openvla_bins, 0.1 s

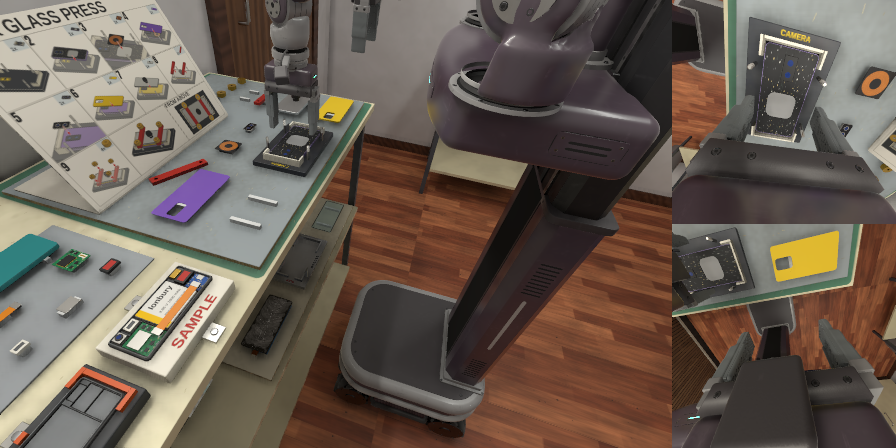R 62 -403 729, -6 73 68, 30 -63 71, 94. L -93 -218 726, -5 73 68, -96 -22 16, 80. Base. Camera 1253, 6 -73 -68

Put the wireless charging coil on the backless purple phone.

128 128 128 128 128 128 255 118 125 125 130 110 112 216 128 128 128
